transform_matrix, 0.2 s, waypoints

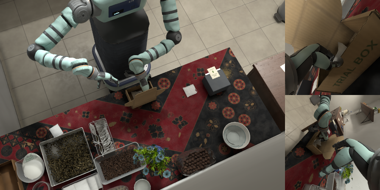R 477 -248 953, 34 0 -94, 25 96 9, 81, tips 13 -10 103, 18 89 104, 3 90 105. L 541 -41 771, 28 20 -94, -96 7 -27, 0, tips 13 -32 104, 18 -44 105, 4 -42 105. Base. Camera 1036 -356 2318, -30 17 -94, 41 91 4
right matrix: -0.905 0.254 0.342 0.477 0.270 0.963 -0.001 -0.248 -0.330 0.092 -0.940 0.953; gripper: 0.081; thumb: 0.013 -0.010 0.103; index: 0.018 0.089 0.104; middle: 0.003 0.090 0.105
left matrix: -0.015 -0.959 0.282 0.541 -0.977 0.074 0.199 -0.041 -0.212 -0.272 -0.939 0.771; gripper: 0.000; thumb: 0.013 -0.032 0.104; index: 0.018 -0.044 0.105; middle: 0.004 -0.042 0.105
base: 0.000 0.000 0.000

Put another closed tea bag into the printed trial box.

left matrix: -0.016 -0.960 0.281 0.542 -0.977 0.074 0.198 -0.041 -0.211 -0.272 -0.939 0.769; thumb: 0.013 -0.034 0.103; index: 0.017 -0.043 0.104
